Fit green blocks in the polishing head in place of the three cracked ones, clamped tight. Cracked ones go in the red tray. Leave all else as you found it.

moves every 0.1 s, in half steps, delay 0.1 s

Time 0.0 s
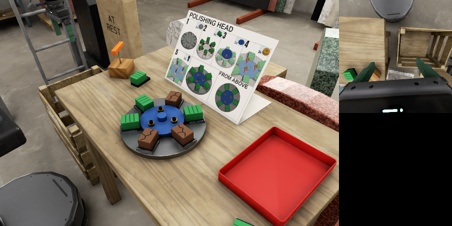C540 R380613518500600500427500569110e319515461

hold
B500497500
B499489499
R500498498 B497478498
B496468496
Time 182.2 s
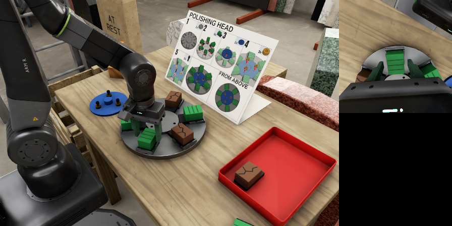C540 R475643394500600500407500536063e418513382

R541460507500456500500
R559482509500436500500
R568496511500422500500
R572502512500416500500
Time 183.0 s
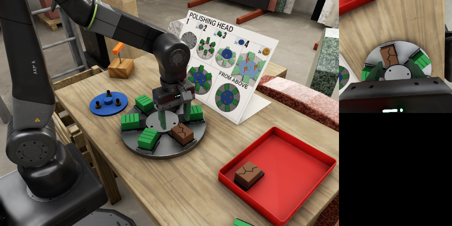C540 R498634398499600500414499449068e429516385

R507500501498488499500
hold
hold
R498498499
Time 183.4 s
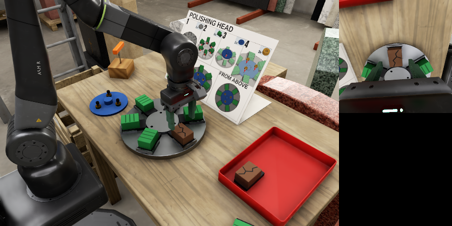C540 R502635399500600499422499438068e432517386

hold
hold
R497498500
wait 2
R498498499
hold
R498502499
R498518499
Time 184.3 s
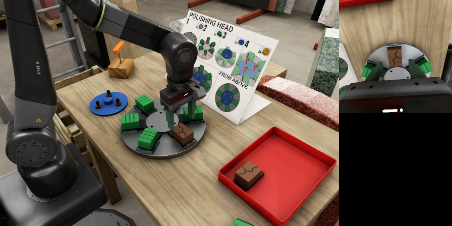C540 R501634398500600500422499438068e432516386

R500536500
R500552500
R499560502501498498500
R499548502
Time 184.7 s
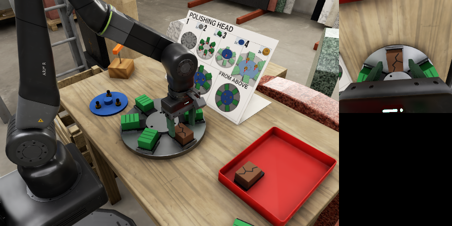C540 R502645398500600500422500438068e439519389

R498528499
hold
hold
R499498502
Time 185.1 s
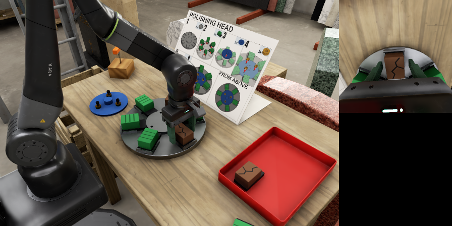C540 R502649398500600500422500437068e441520390

R499500502500500500460
R500500500500500500460
R498498499500500500460
R498498499500500500460
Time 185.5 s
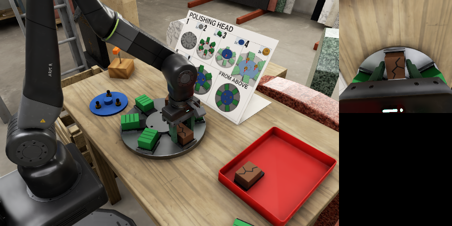C540 R502649398500600500422500437046e441521390

R497498500500500500490
R497498500500500500490
R498498499500500500490
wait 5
R497484500
R498468499500502500500
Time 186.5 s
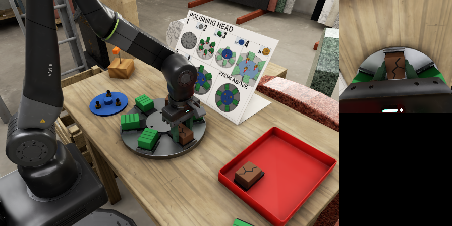C540 R502649398500600500422500437044e441521390

R502448497500504500500
R506434492500506500500
R520436478500516500500
R536454465500530500500
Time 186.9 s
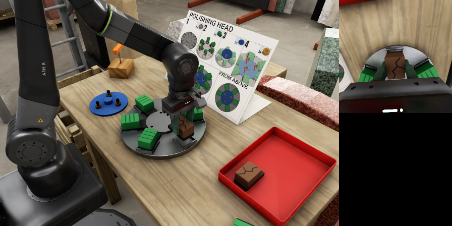C540 R503639398500600500420500439044e435518387

R555474450500542500500
R567488435500552500500
R573496428500558500500
R576498427500560500500
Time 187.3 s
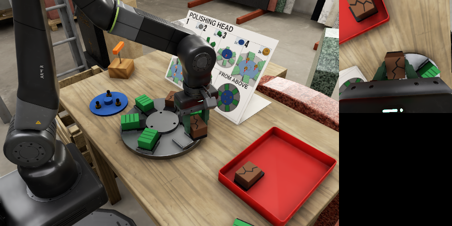C540 R514633387500600500406500466044e439519383

R576498427498560499500
R576498427498560499500
R576498427498560499500
R576498427498560499500
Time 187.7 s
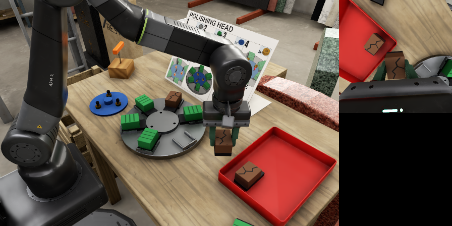C540 R531633371500600500401500511044e453525379

R574496426500560500500
R573496428501560498500
R572500429500560497500
R565506437498554499500
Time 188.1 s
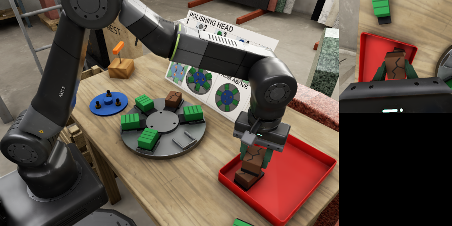C540 R548633355500600501416499554044e466533372

R544522458500536500500
R521534481500516500500
R504522495498504499500
R497504500
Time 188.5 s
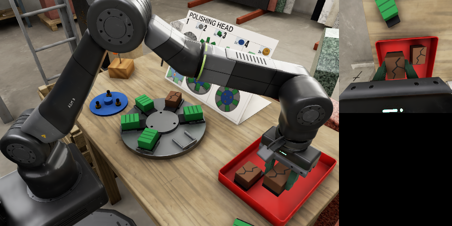C540 R558639345499600500435499576044e477542367

hold
hold
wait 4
R496496502
hold
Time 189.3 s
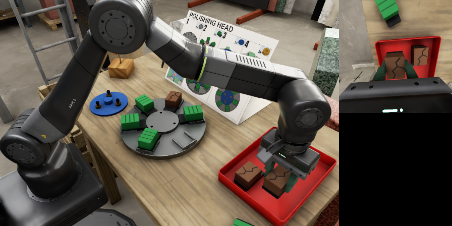C540 R558639345500600500434500576044e476542367

hold
hold
R493518502
R489542504
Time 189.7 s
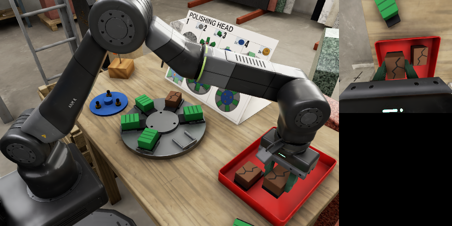C540 R558639345500600500434500576044e476542367

R492556504501502498500
R496554502
R497538500500500500500
R497520500
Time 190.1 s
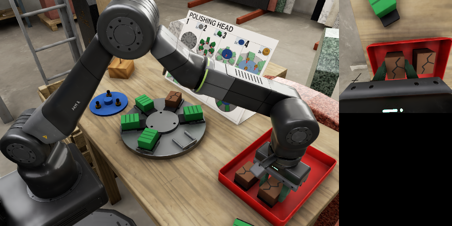C540 R557651346500600500435500576044e479545367

R497506500
hold
hold
R497498500500500500520
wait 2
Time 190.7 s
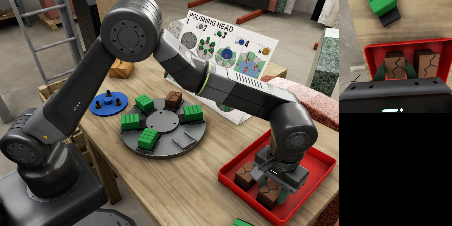C540 R557653346500600500435500576044e480546367

hold
hold
hold
R497492500
R497478500
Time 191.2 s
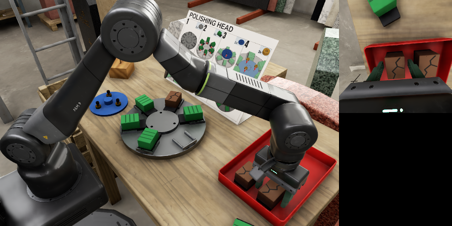C540 R557653346500600500435500576064e480546367

R498458499
R497438498
R487436490500496500504
R473444476500492500500
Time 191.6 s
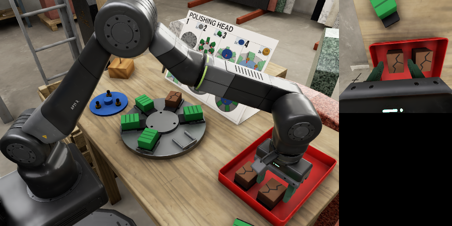C540 R557645346500600500435500576064e478543367

R455464457500488500500
R439482439500482500500
R428494430500480500500
R426498429500480500500
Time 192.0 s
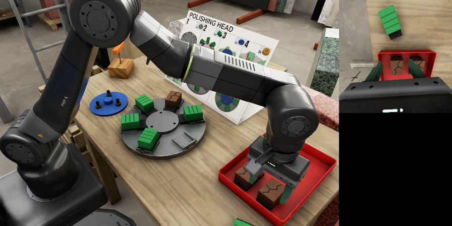C540 R548637337500600500428500569068e470536363

R430502431500480500500
R437506437500480500500
R454508455500486500500
R477504481
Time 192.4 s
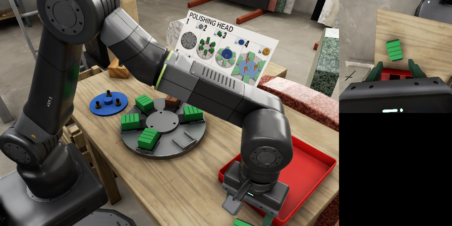C540 R534638322500600501418500558068e462532357

R494500498
hold
hold
hold
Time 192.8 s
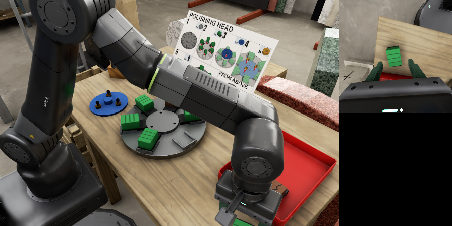C540 R531638319500600501417500556068e461531356

R501524498498490499500
R505550497498482499500
R504564498499486502500
R500558500
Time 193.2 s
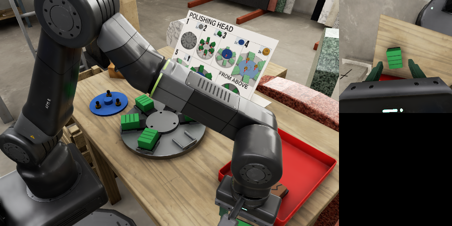C540 R532646318500600500413500549068e466535354

R497542500
R497524500
hold
hold
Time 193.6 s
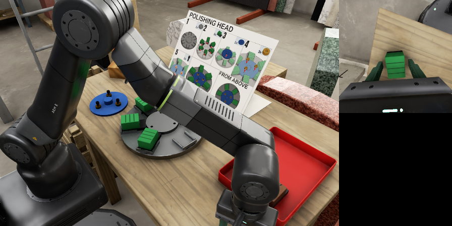C540 R532654318500600500412500548068e469537354

R497498500501500498460
R497498500501500498460
R499498502500500500460
R499498502500500500460
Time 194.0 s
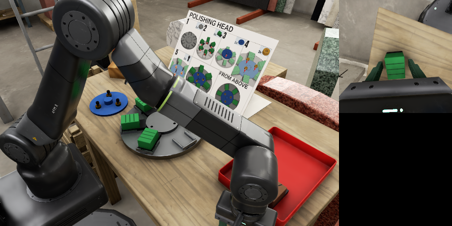C540 R532654318500600500412500548051e468537353

R499500502500500500460
R497500500498500499490
R497498500498500499490
R497500500500500500490
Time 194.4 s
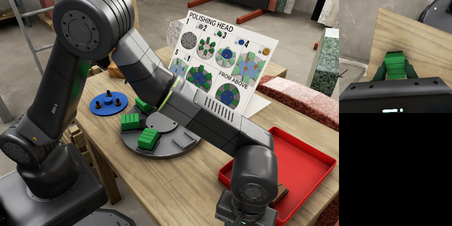C540 R532654319500600500412500548044e468537354

hold
hold
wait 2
R499486502
R499470502
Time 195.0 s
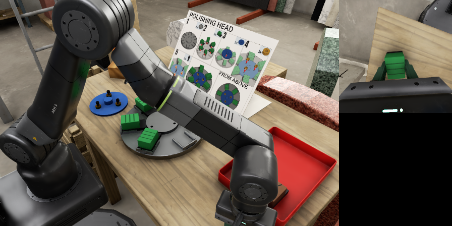C540 R532654318500600500412500548044e468537353

R499444502
R496426505500498500500
R492424517500494500500
R486436530500488500500
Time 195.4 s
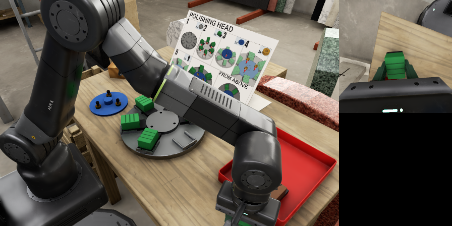C540 R532644319500600500412500547044e464533355

R480454548500480500500
R475468564500472500500
R468482582500466500500
R462492593500462500500
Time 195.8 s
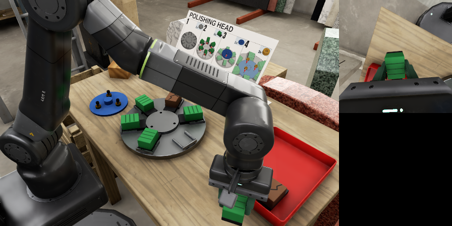C540 R528633329500600500406500534044e455527361

R461496597500460500500
R462496600502458501500
R462498600502458501500
R462498600500458500500
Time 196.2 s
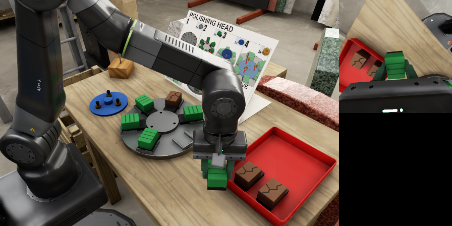C540 R519633352500600500400500500044e445520372

R462496600501458498500
R459496600502458501500
R459498600502458501500
R462498600500460500500
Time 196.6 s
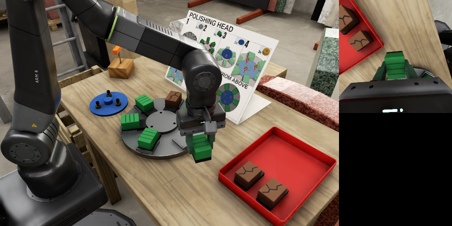C540 R512633371500600500404500473044e438518378

R462498600501460498500
R462500595503460500500
R472514570502470501500
R484528543500482500500
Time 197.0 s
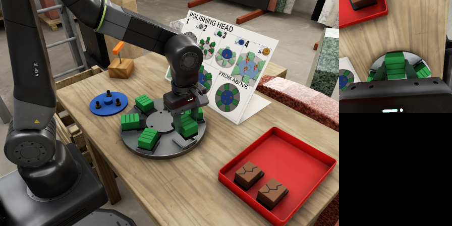C540 R504633393500600500417500444044e432516384

R492522519
hold
R498496499502500501500
hold
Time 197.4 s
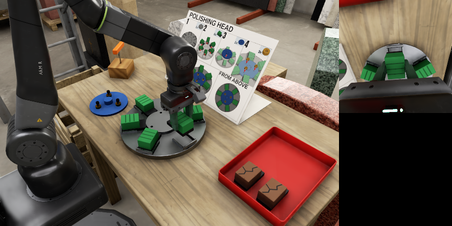C540 R502637399500600500422500438044e433517387

R498498499500500500500
R498502499
R498516499
R498532499
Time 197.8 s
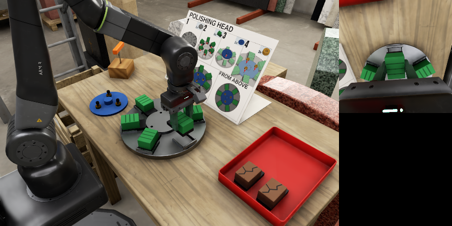C540 R502637399500600500422500438044e433517387

R498544499
R498546499
R498534499
R498518499
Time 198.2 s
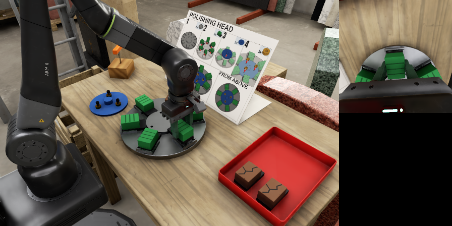C540 R502647398500600500422500438044e441520390

R498506499
hold
hold
R498500499500500500520
hold
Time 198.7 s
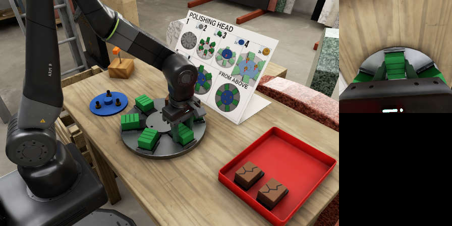C540 R502649398500600500422500438044e441521390

hold
hold
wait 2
R499492502
R499478502
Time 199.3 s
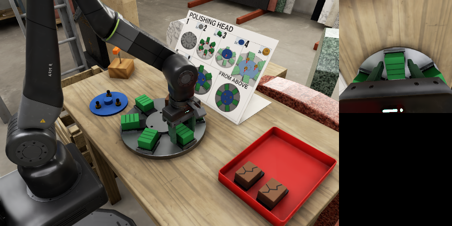C540 R502649398500600500422500438064e442521390

R497458500
R498438503500502500500
R495438519500512500504
R491454547498530499500
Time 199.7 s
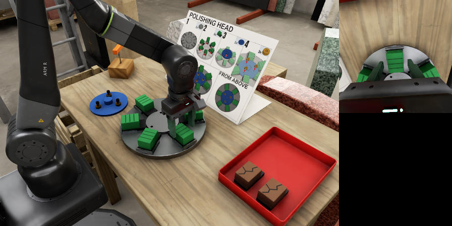C540 R502639399500600500421500439064e434517387

R487474574500546500500
R485490593500560500500
R483498602500566500500
R482500606500568500500
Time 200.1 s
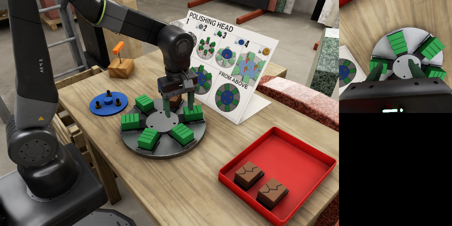C540 R499634416500600499404500473068e431518393

R482502603500568500500
R483500602501568498500
R486500586503558500500
R490500561503540500500
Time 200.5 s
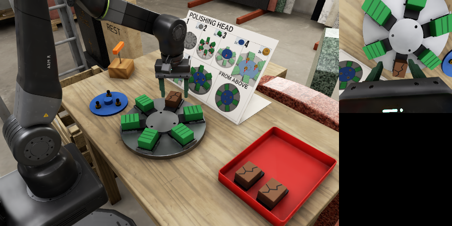C540 R496634436500600499401501517068e432519401

R494500533502524501500
hold
hold
R498498499
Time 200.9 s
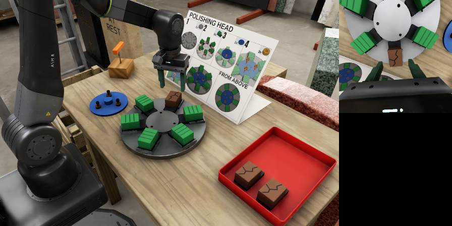C540 R495635445500600499407500537068e432521405

hold
R498508499
R500526497
R500546497
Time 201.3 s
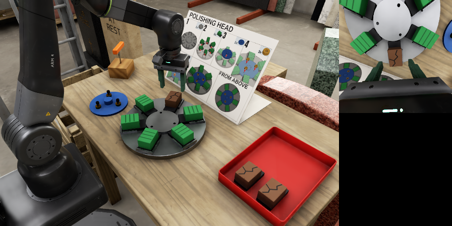C540 R495635445500600500407500536068e432521405

R498560499
R498554499
R498536499
R498518499
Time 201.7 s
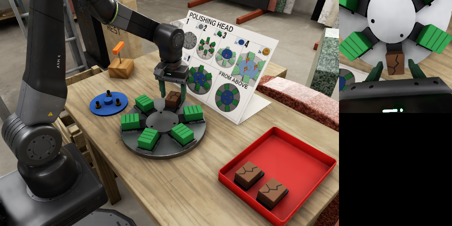C540 R495648445500600500407500536068e438525410

hold
hold
R498498499501500498460
R498498499500500500460
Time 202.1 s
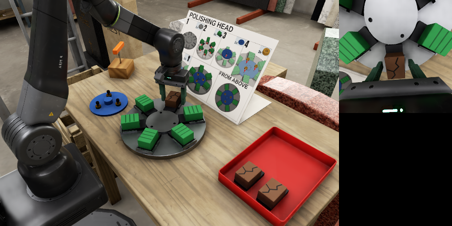C540 R495649445500600500407500536068e438525411

R498498499500500500460
hold
hold
R498498499500500500460
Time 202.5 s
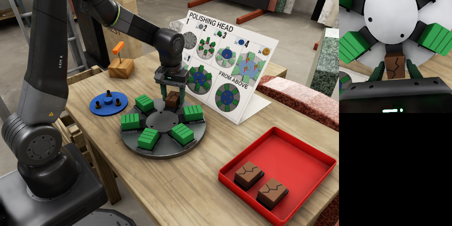C540 R495649445500600500407500536047e438525411

R498498499500500500490
R498498499500500500490
R498498499500500500490
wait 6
R500498497
hold
hold
hold
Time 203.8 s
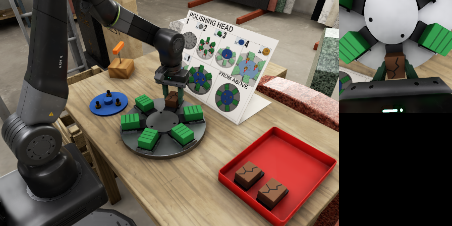C540 R495649445500600500407500536044e438525411

R500484497
R500466497
R504442495
R512430489498502499500
